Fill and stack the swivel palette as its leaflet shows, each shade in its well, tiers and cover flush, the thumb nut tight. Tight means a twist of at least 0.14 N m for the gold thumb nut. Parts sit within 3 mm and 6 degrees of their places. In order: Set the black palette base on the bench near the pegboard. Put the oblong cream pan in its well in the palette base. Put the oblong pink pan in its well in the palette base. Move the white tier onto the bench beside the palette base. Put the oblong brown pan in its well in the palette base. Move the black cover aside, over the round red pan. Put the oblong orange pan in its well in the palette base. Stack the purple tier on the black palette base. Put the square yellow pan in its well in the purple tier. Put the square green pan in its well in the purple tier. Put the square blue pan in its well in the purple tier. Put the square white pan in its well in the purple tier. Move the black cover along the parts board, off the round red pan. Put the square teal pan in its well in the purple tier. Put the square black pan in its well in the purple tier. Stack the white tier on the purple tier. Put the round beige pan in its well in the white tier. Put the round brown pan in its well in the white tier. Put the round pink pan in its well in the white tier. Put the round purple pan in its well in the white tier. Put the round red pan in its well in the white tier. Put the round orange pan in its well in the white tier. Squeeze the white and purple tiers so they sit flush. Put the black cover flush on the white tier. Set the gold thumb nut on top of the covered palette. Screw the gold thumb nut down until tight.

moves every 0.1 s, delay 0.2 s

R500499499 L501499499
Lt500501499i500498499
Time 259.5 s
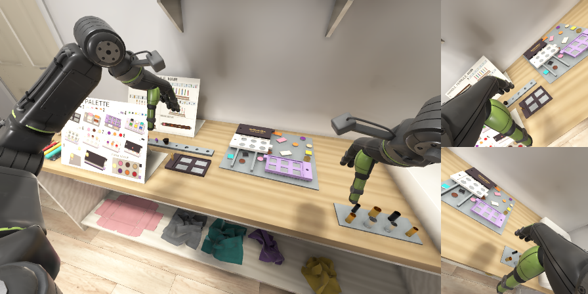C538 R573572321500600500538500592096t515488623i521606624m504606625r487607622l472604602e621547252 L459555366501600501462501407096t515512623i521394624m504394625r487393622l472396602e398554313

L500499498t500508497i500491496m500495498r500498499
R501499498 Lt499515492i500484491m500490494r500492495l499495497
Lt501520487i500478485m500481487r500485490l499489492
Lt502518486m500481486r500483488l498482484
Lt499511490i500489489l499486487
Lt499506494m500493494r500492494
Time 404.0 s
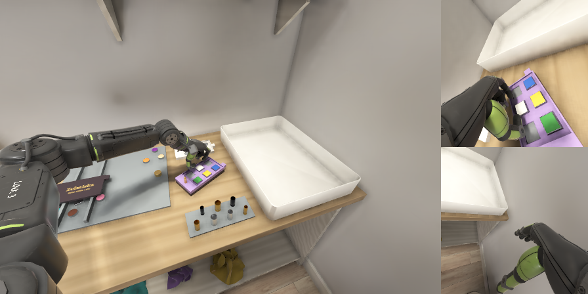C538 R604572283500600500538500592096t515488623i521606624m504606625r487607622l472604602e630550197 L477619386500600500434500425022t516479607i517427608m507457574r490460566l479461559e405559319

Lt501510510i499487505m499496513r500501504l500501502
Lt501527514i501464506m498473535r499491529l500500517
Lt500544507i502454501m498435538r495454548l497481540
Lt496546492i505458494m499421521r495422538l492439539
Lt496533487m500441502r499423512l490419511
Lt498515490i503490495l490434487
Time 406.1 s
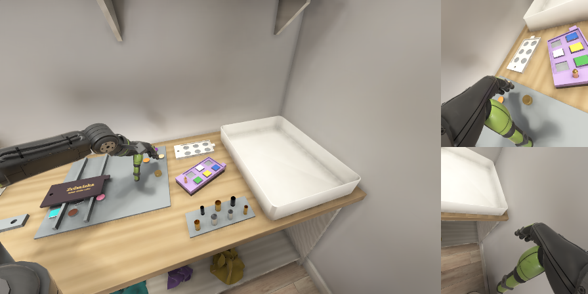C538 R604572283500600500538500592096t515488623i521606624m504606625r487607622l472604602e630550197 L428611372500600501477501403096t515515622i521395625m504393625r488394622l472396602e379552289

L435499482500476501500t500497501i500501500e490497464
L435499483500477500500i500498499m500500501l500499500e493496468
L435500482499479500500t500502500m500499500e495497471
L439501483500484501500
L446504485500492501500l500501501
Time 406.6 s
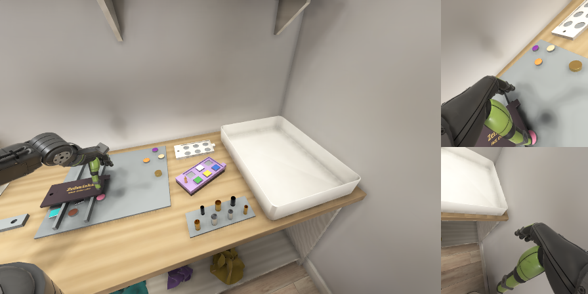C538 R604572283500600500538500592096t515488623i521606624m504606625r487607622l472604602e631550198 L392611363501600501521501402096t515512623i521400626m504394626r488393622l472395602e373550269

L460509489
L479513495
L493512499
hold
L501501500
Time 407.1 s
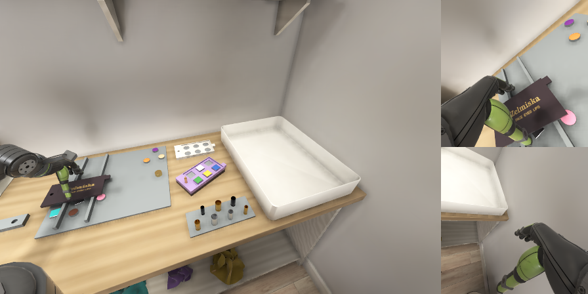C538 R604572283500600500538500592096t515488623i521606624m504606625r487607622l472604602e631550198 L371616357500600500531500405096t515512623i520399626m504394625r488393622l472396602e372549260

hold
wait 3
L502499501
hold
L502499501
hold
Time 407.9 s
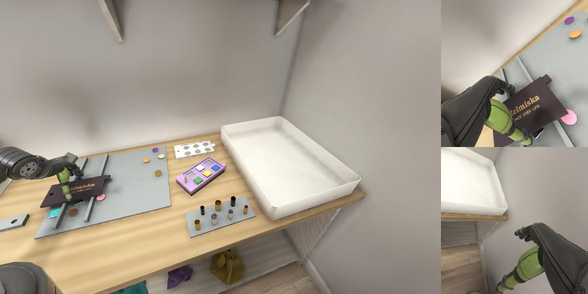C538 R604572283500600500538500592096t515488623i521606624m504606625r487607622l472604602e631550197 L371617357500600501531500405096t515512623i520399626m504394625r488393622l472396602e372549260

hold
L501502499
L501506498
L501510499
L500511500499500500500
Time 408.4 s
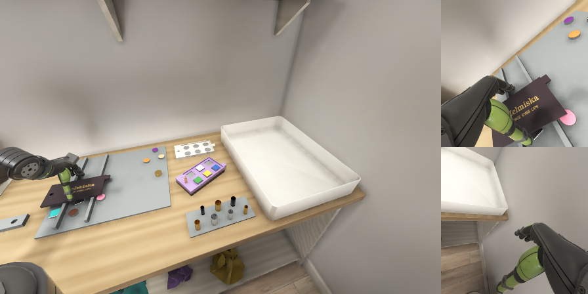C538 R604572283500600500538500592096t515488623i521606624m504606625r487607622l472604602e631550197 L371618357500600500531500405096t515512623i520399626m504394625r488393622l472396602e372549261

L500509500
L501506500
Li501495498
L501500500i501494498
Li501494498
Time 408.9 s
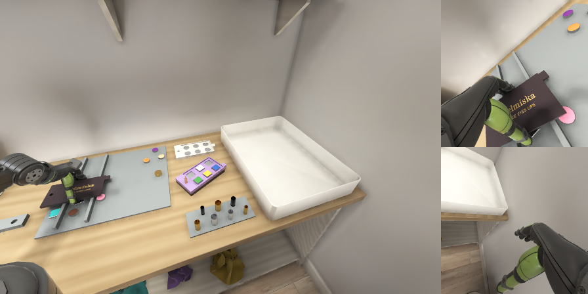C538 R604572283500600500538500592096t515488623i521606624m504606625r487607622l472604602e631550197 L371623357500600500531500405096t515512623i520398626m504394625r488393622l472396602e373549262

Li500496499
Lt500495501i500505501m500506500r500506500l500504502
Lt500489501i500512501m500512500r500512500l500509505
Lt500492501i500510501m500512500r500512500l500507504
Lt500493502i500503501m500500501r500505500l500503502
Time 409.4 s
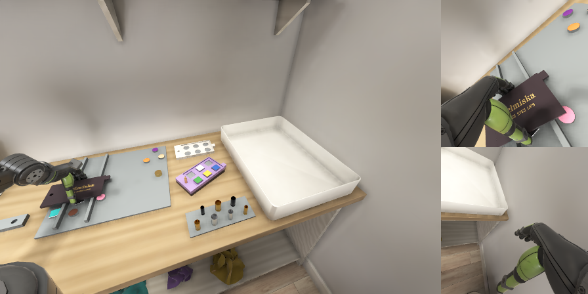C538 R604572283500600500538500592096t515488623i521606624m504606625r487607622l472604602e631550197 L371623357500600500531500405096t515509624i521398625m504397625r488396622l472398604e373549262

Lt500476504i500507503m500501501
Lt500461503i499515503m500505501r500503501
L501498500t500457501i499520503m500509500r500505501
L500492500t500460500i499522502m500510500
L500484503e500501497
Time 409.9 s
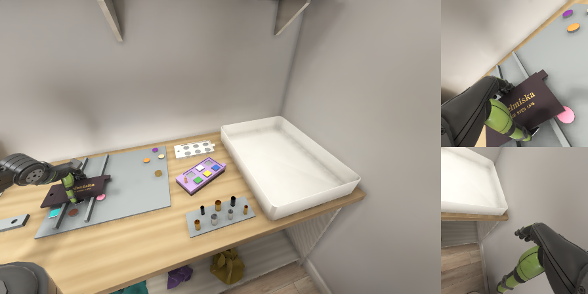C538 R604572283500600500538500592096t515488623i521606624m504606625r487607622l472604602e631550198 L371623357500600500531500405091t516506625i521399626m504399626r487400621l472403606e372549262

L499477514r501506501e500505504
L498476527e502506518
L496483538
L495494544
L495498547
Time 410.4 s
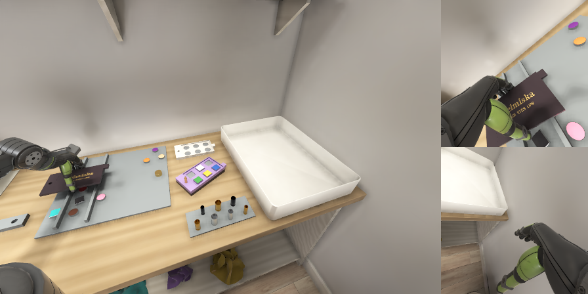C538 R604572283500600500538500592096t515488623i521606624m504606625r487607622l472604602e631550198 L370614364500600500531500405090t516505625i521400625m504399626r487399621l472403606e373550265

L495500546501500501500
L495505542t499462500m501511500
L495511535501501501500
L497515521
L499515507
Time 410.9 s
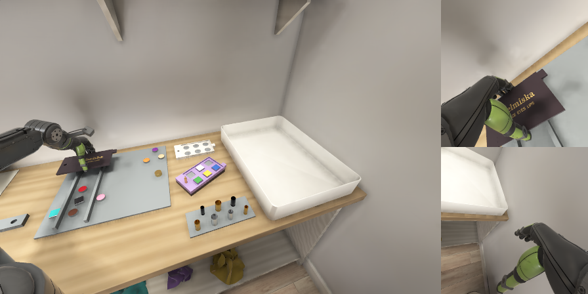C538 R604572283500600500538500592096t515488623i521606624m504606625r487607622l472604602e631550197 L367615388501600500531499405090t516505625i521400625m504399626r487399621l472403606e379553288

L499509499
hold
hold
hold
L501499500
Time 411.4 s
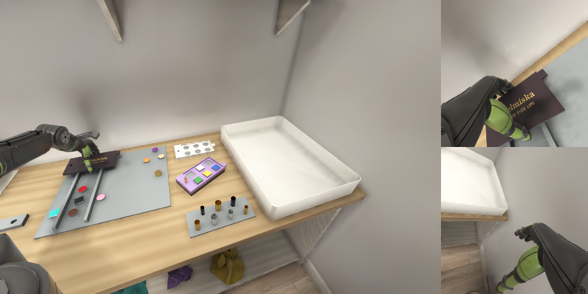C538 R604572283500600500538500592096t515488623i521606624m504606625r487607622l472604602e631550197 L366621391500600500530500405090t516505625i521400625m504399625r487399621l472403606e383554295

hold
L501499499
L501500497499500501500
L501502497498500501500t498462500i500521503r501507501
L502503498
L501502499
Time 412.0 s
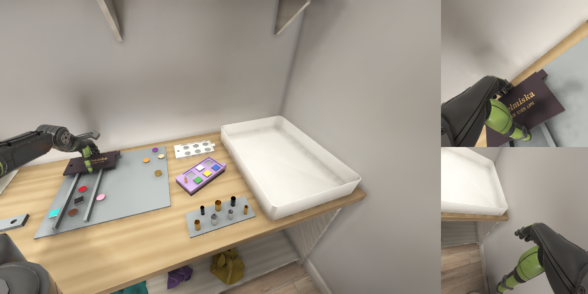C538 R604572283500600500538500592096t515488623i521606624m504606625r487607622l472604602e631550197 L366621391500600500530500405090t516505625i521400625m504399625r487399621l472403606e383554295

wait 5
L501499499
hold
hold
Lt500481502i500511502m500505500r500504501
L500499499t501500500i500501500m500501500r500501500
Lt500502500i500498500m500498500r500498500l500498499
L500498499t500503499i500496499m500496500r500496500l500496498
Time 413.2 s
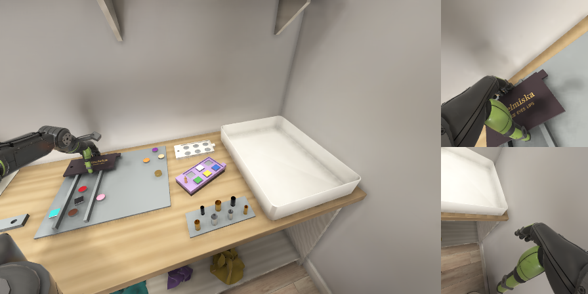C538 R604572283500600500538500592096t515488623i521606624m504606625r487607622l472604602e631550197 L366623391499600498530499405091t515505625i521400625m504399625r488399621l472403606e383555295

L501495499t499504499i500495499m500494500r500495500l500493496
L501491500t500505499i500496499r500495500l500494497
L500486500
L500484500i500499500l500498499
L501489500
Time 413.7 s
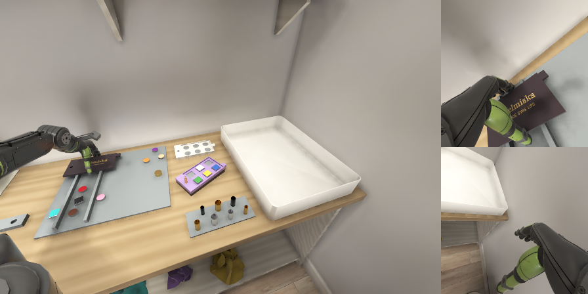C538 R604572283500600500538500592096t515488623i521606624m504606625r487607622l472604602e631550197 L366621390499600498530499405096t515511623i521394624m504393625r488394621l472397603e383554295

L502495499
hold
hold
hold
Li499500500m500507500r500502500
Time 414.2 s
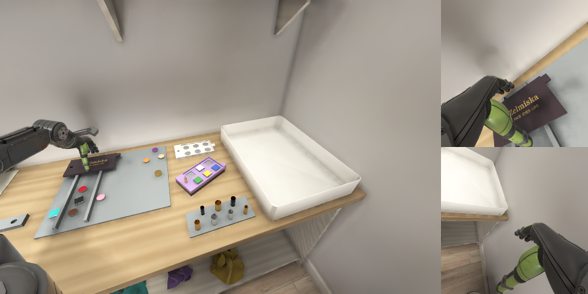C538 R604572283500600500538500592096t515488623i521606624m504606625r487607622l472604602e631550197 L366617390499600498530499405096t515513622i521394624m504393625r488392621l472395602e382554294

Lt500499500i497500500m500531495r500521501l501508504
Li495501500m501554476r501553487l503536506
Li495501500m502554454r502564458l507562486
Lm501532459r502545447l506556458
Lm501511476r501516459l504529453
Lm501502493r501501482l500504472
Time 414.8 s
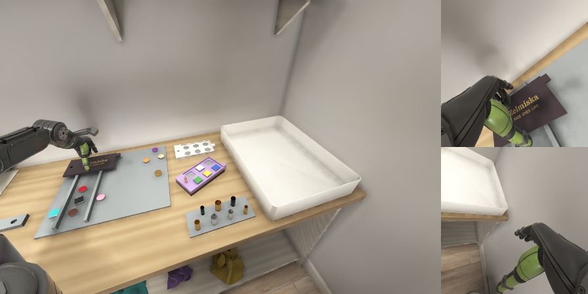C538 R604572283500600500538500592096t515488623i521606624m504606625r487607622l472604602e631550197 L366617390499600498530499405074t515512622i516394624m505452592r489454596l477446601e382554294

Lm500500494r500499496l500499490
Lr500500498l500499497
L500498500t500491502i500504501m500500497l501500498
L500492498t500483500i499511502
L501485494t500482496i500511501
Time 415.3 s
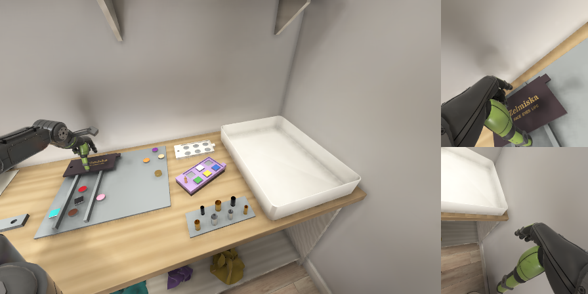C538 R604572283500600500538500592096t515488623i521606624m504606625r487607622l472604602e631550197 L366617390499600498530499405072t515512622i516394624m506456574r490460567l478461560e382554294

L500484478t500486492i500514496
L498488461500499500500t501487484i500511491
L497493446500497500500t501489487i501514483
L497497438500495499500t501489491i501511486e482495439
L497499435500495499500t500497496i501510491e487498436
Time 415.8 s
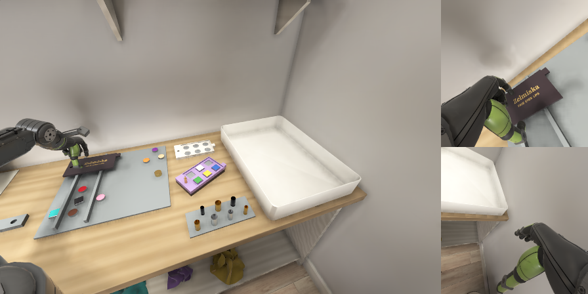C538 R604572283500600500538500592096t515488623i521606624m504606625r487607622l472604602e631550197 L366612379499600499531499405036t516487613i515415619m506456575r490460566l479461560e378552284

L498499434500495499500t500497499i500503498e493497436
L498502435500495499500t500500499i500501499
L498507438500495499500t500493499i501506498m500500498r500499498l500500498
L499520454500496499500t500499500i501503499m500500499r500500499l500500499
L500531472t500493499i501508498m500500498r500499498l500500498
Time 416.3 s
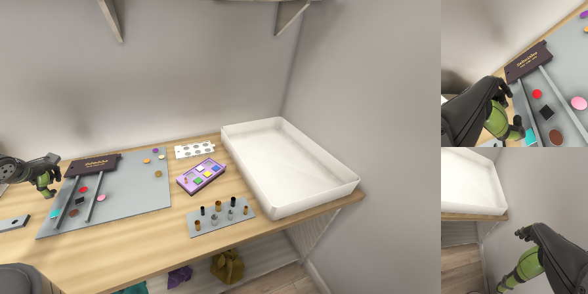C538 R604573283500600500538500592096t515488623i521606624m504606625r487607622l472604602e631550197 L364613345500600500540500408024t516480606i516426607m506456574r490460566l479461560e372550251

L500531488499499500500t500502500i499498501m500500501r500500501l500500501
L500523497t500502500
L501511501
hold
L501499500
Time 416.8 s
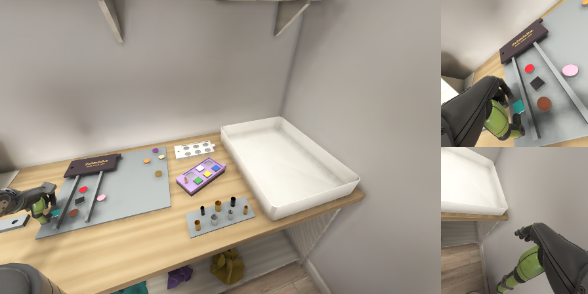C538 R604573283500600500538500592096t515488623i521606624m504606625r487607622l472604602e631550197 L364626334500600500543500410021t516478606i517428607m506456574r490460566l478461560e374550241

hold
hold
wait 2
L500499502
hold
hold
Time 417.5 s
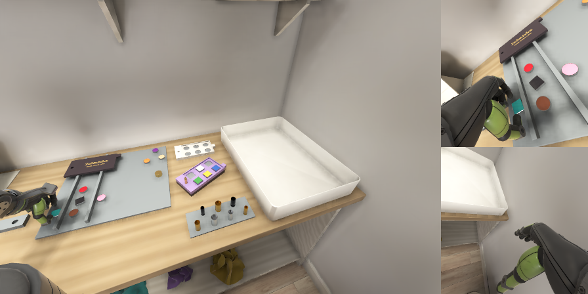C538 R604573283500600500538500592096t515488623i521606624m504606625r487607622l472604602e631550197 L364626334500600500543500410022t516479606i517428607m506456574r490460566l478461560e373551241

hold
L501503501
L501507501e500506500
L501509501
L500509501
L500507501
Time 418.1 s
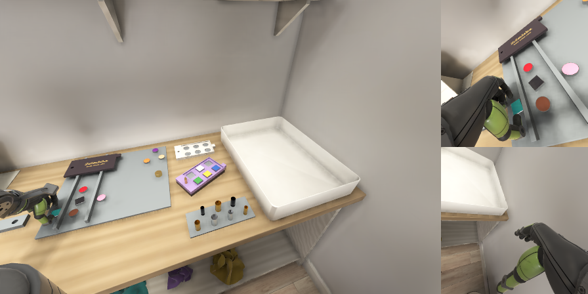C538 R604572283500600500538500592096t515488623i521606624m504606625r487607622l472604602e631550198 L363627335500600500543500410022t516479606i517428607m506456574r490460566l478461560e373551242

L501505501
L501502500
hold
hold
hold
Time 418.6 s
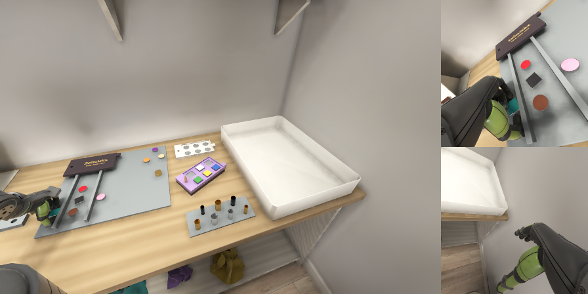C538 R604572283500600500538500592096t515488623i521606624m504606625r487607622l472604602e631550198 L363630335500600500543500410022t516479606i517428607m506456574r490460566l478461560e373552243

Lt501495501i501504501
hold
Li500504500
Lt500498500i500505501
hold
Lt499503500i500504501
L500501501500500500500t500501499i500501499
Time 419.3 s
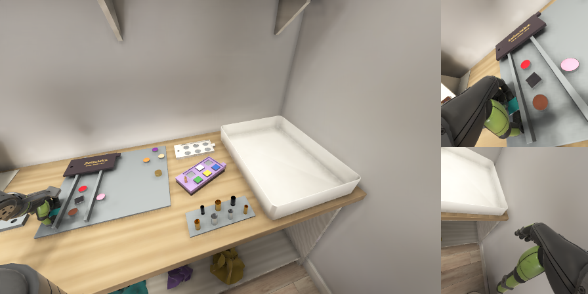C538 R604572283500600500538500592096t515488623i521606624m504606625r487607622l472604602e631550198 L363630335500600500543500410015t517474607i517432607m506456574r490460566l478461560e373552243

Lt500497498i500502498m500500497r500500497l501500498
L501496500t501495498
L501486500t501494499i501503500m500500497r500500497l501499497
L509477504i501504499m500500497r500500497l501500497
L523473511i501505499m500500497r500500497
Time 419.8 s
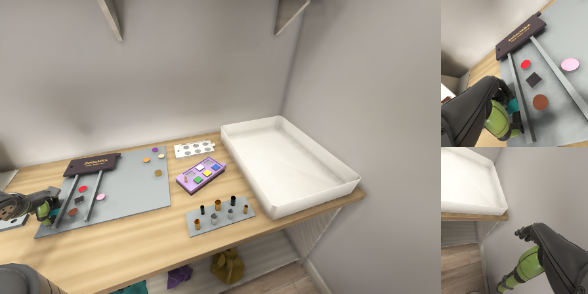C538 R604572283500600500538500592096t515488623i521606624m504606625r487607622l472604602e631550198 L363630335500600500543500410014t517474606i518434607m506456572r490460564l479461558e373552243

L539477520500499500500m500500497r500500497l500500498
L553488526500498500500m500500497r500500497l500500498e496507529
L560496530500496500500i500505498m500500497l500500498e497509542
Re501501500 L562499531500494500500m500500497r500499497l500499498e500508552
L562500530500493500500e505507560
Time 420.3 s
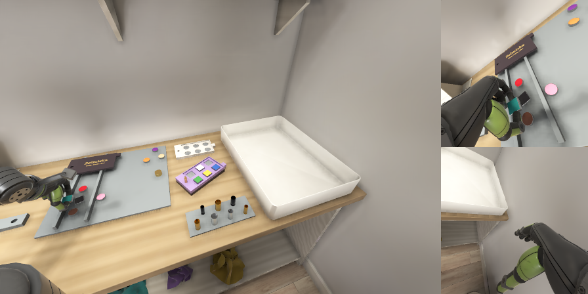C538 R604572284500600500538500592096t515488623i521606624m504606625r487607622l472604602e631550198 L378620342500600500545500410013t518473606i518434608m506456568r490460560l479460555e372551248

L562499529500493500500m500499497l500499498
L562499529500493500500
L562499529500493500500r500499499l500499499
L561499529500493500500
L561499529500493500500
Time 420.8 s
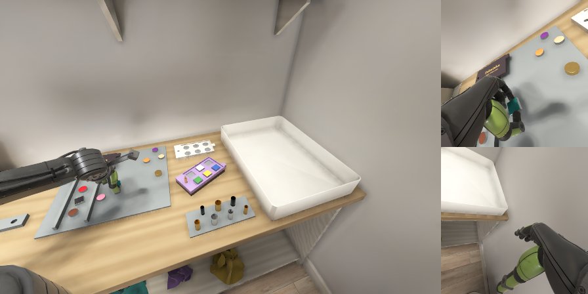C538 R604572283500600500538500592096t515488623i521606624m504606625r487607622l472604602e631550198 L408620356500600500554500416013t518473607i517434608m506456564r490459557l478459552e376553280

L562499529500493500500r500499499
L562499529500493501500e552499557
L562499529500494501500e556498550
L561499529500494500500e560499543
L561499528501494500500
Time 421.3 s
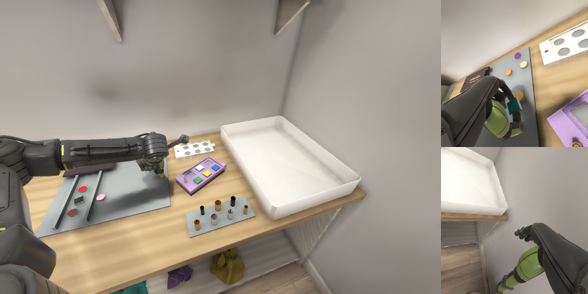C538 R604572283500600500538500592096t515488623i521606624m504606625r487607622l472604602e630550197 L444620374500600500566500425013t518473607i517434608m506455563r490458556l478458551e398553314

L561498528501495500500
L558501526
L551503523
L536508516501500500500
L518513508
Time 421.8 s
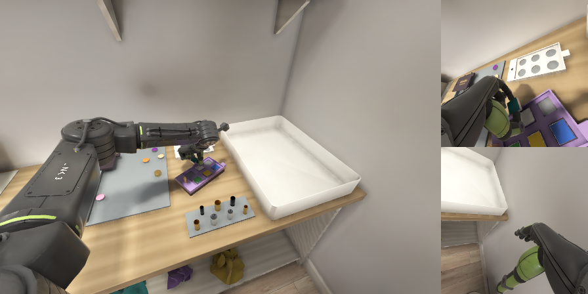C538 R603572283500600500538500592096t515488623i521606624m504606625r487607622l472604602e630550197 L476620389500600500573500431013t518473607i517434608m506455563r490458556l478458551e431555332

L505512503
L500506501
Le501497500
hold
hold
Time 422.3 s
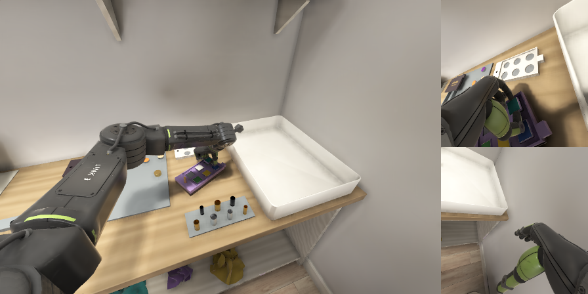C538 R603572283500600500538500592096t515488623i521606624m504606625r487607622l472604602e630550197 L486625394499600500573500431013t518473607i517434608m506455563r490458556l478458551e443559334

hold
hold
hold
L497498498
hold
hold
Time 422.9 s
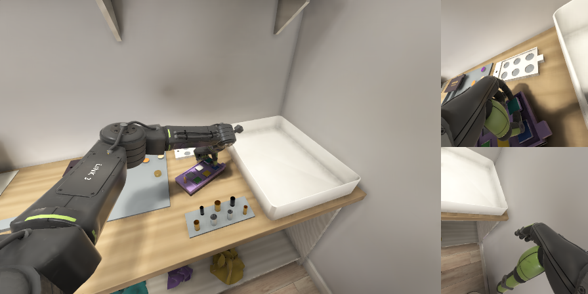C538 R603572283500600500538500592096t515488623i521606624m504606625r487607622l472604602e630550197 L486625394500600500573501431013t518473607i517434608m506455563r490458556l478458551e443558334

hold
Lt500498499i501503499
Lt500499500i500501500
Lt500502500i500498500
Lt499505501i499496500
Lt499507501i499494500m500501502r500501502l500501501
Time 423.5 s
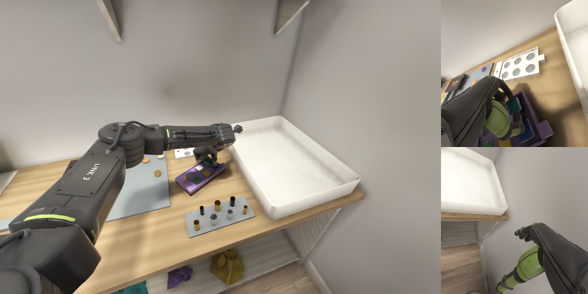C538 R603572283500600500538500592096t515488623i521606624m504606625r487607622l472604602e630550197 L486625394500600500573501431013t518473607i518434608m506455563r490458556l478458551e443558334

Lt499505500i499494500m500501506r500501504l501502503
Li500497500m500502507l501503504
Lt500500499m500501507r500501506l501501505
Lm500500506
Lr500501505l500500503
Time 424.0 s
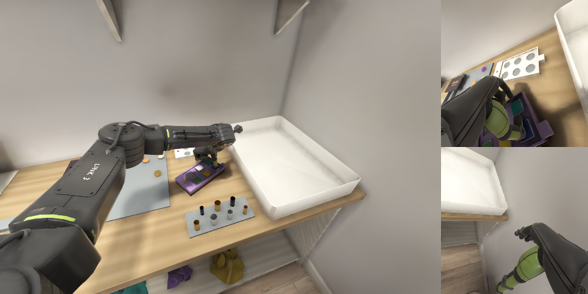C538 R603572283500600500538500592096t515488623i521606624m504606625r487607622l472604602e630550197 L486625394500600500573501431023t517480607i516427608m506457568r490459559l479460554e443558334

Lr500500502
Lr500500502l500500502
hold
L498496499
L496489498
L486484494
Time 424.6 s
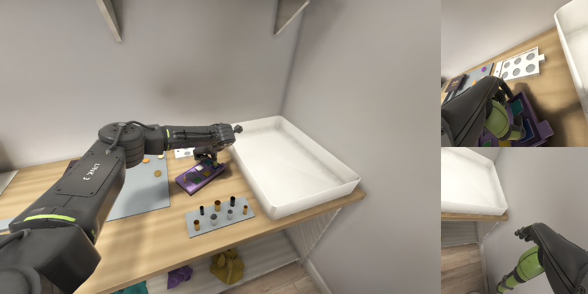C538 R603572283500600500538500592096t515488623i521606624m504606625r487607622l472604602e630550197 L486625393500600500573501431023t517480607i517427608m506457574r490460566l479461559e443558334

L470487487
L454492481
L444496477499501499500
L440499475499503499500e439494476
L439500474499504500500e440493470
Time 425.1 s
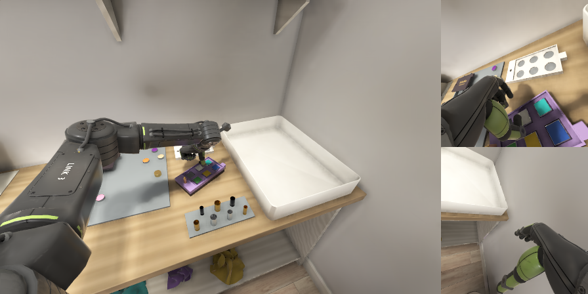C538 R603572283500600500538500592096t515488623i521606624m504606625r487607622l472604602e630550197 L471620387500600501573501431023t517480607i517427608m506457574r490460566l479461559e429555331

L439500473499504500500
L439499474500503500500
L439499474500503500500
L439500474499504500500
L439500474499504500500
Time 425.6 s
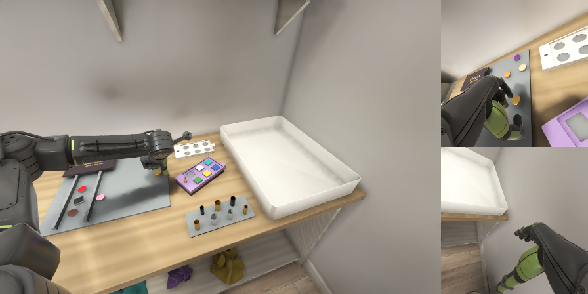C538 R604572283500600500538500592096t515488623i521606624m504606625r487607622l472604602e630550197 L442619375500600501568500427023t517480607i517427608m506457574r490460566l479461559e398553314

L440499474500504500500
L440499474500504500500
L440499474500504500500
L440499474500504500500e484502440
L440500474500503500500e488503442
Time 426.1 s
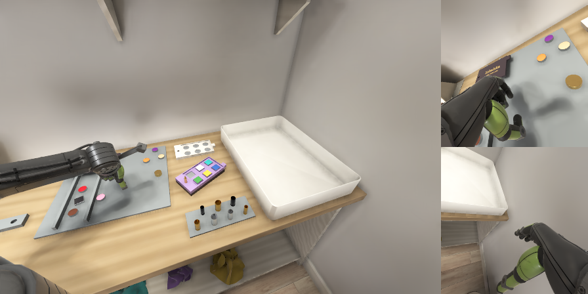C538 R604572283500600500538500592096t515488623i521606624m504606625r487607622l472604602e631550198 L407620360500600500562500421023t517480607i517427608m506457574r490460566l479461559e378553284

L444503476500502500500
L452508479
L466513486
L483517493500500500500
L496514499
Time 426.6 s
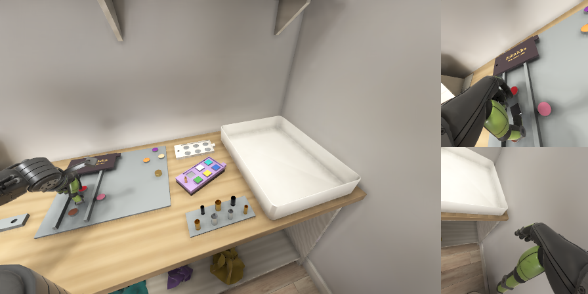C538 R604572283500600500538500592096t515488623i521606624m504606625r487607622l472604602e631550198 L378622348500600500559500419023t517480607i517427608m506457574r490460566l479461559e372553258

L501507500
hold
hold
hold
hold
hold
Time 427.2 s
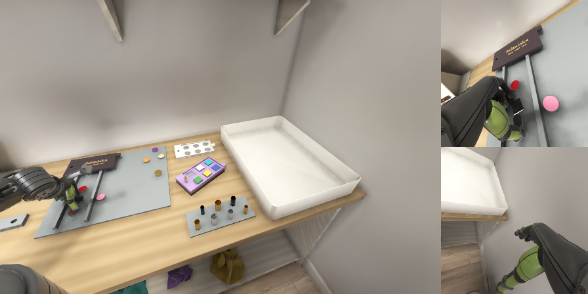C538 R604572283500600500538500592096t515488623i521606624m504606625r487607622l472604602e631550198 L375627347501600500558500419023t517480607i517427608m506457574r490460566l479461559e372553256

L502500502
hold
L502499501
hold
hold
L500503500500501500500
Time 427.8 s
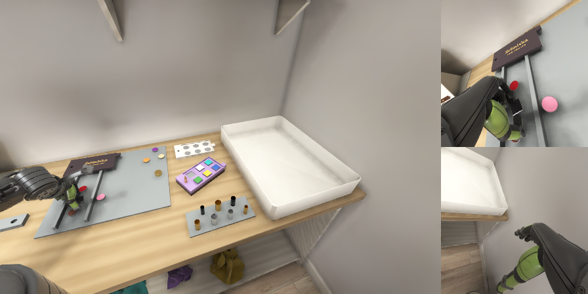C538 R604572283500600500538500592096t515488623i521606624m504606625r487607622l472604602e631550198 L376627347500600500558500419023t517480607i517427608m506457574r490460566l479461559e372553257

L499507500500502501500
L499508500
L499506500
hold
L500501500
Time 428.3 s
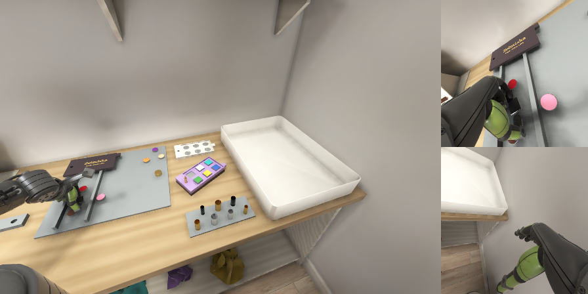C538 R604572283500600500538500592096t515488623i521606624m504606625r487607622l472604602e631550198 L375630347500600500557500418023t517480607i517427608m506457574r490460566l479461559e372553258

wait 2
Lt500497500i500502501
Lt500495500i500504501
Lt500495500i500505501
Lt500496500i500505501
Li500505500
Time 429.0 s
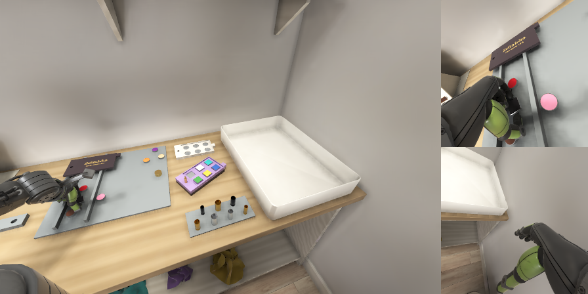C538 R604572283500600500538500592096t515488623i521606624m504606625r487607622l472604602e631550198 L375630347500600500557501418019t517477607i517429607m506457574r490460566l479461559e372553258

Li500505500
Lt500502499i500501499
Lt500499499i500502499m500500498r500500498l500500499
Lt500497499i500503499m500500497r500500497l501500497
L501493500m500500497e500503496
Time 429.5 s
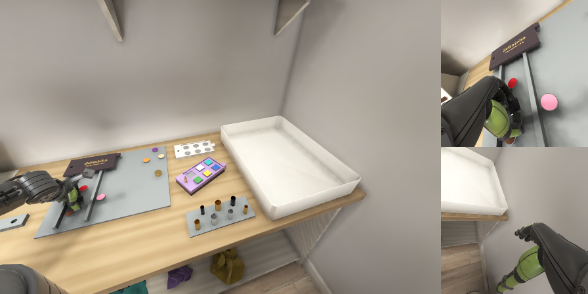C538 R604572283500600500538500592096t515488623i521606624m504606625r487607622l472604602e631550198 L375630347500600500557501418015t517475606i517434607m506457574r490460566l479461559e372553258

L501484500t501496499i501505499m500500497r500500497
L506471503m500500497r500500497l501500498
L515462505t500496499m500500497l500500498
L533467511500498500500i501506498m500500497r499500497l500500498
L552481516500497500500m500500497l500500498
